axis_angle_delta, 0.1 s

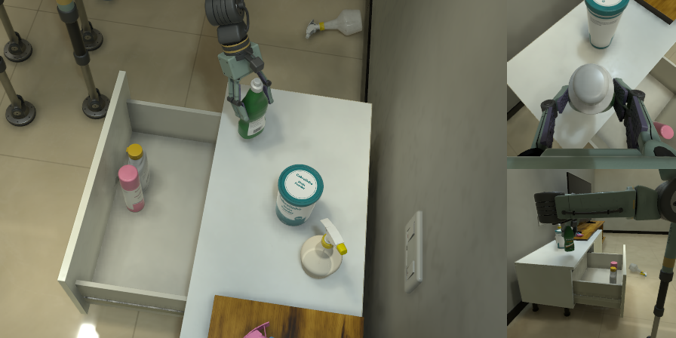R 531 -598 580, 23 -50 -84, -91 -41 0, 68. Camera 276 -1373 1779, 16 45 -88, 98 -21 7

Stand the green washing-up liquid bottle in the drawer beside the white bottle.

position: -3.9 2.0 -0.2; rotation: 0.00 0.00 -1.00 9.5; gripper: 5.9
